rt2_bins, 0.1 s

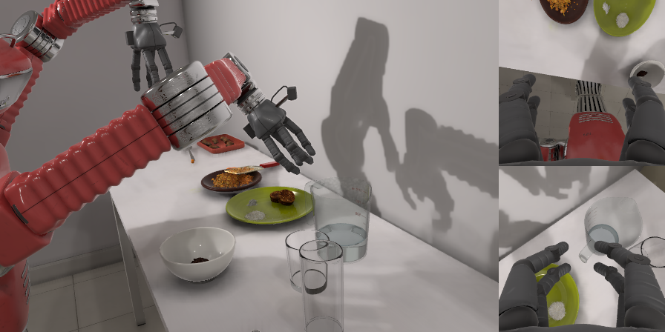R 692 -224 183, 44 -44 -79, -71 -70 -1, 36, tips 18 -26 146, 18 26 146, -18 26 146, -18 -26 146. L 504 94 340, 0 0 -100, 0 -100 0, 126, tips 18 74 147, 18 -74 147, -18 -74 147, -18 74 147. Camera 127 -946 483, 49 81 -32, 84 -53 -8

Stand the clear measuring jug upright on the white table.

0 128 131 126 126 127 114 183 128 128 128 128 128 128 128 128 128 128 128 128 128 128 128 128 128 128 0 128 128 128 128 128 128 128 128 128 128 128 128
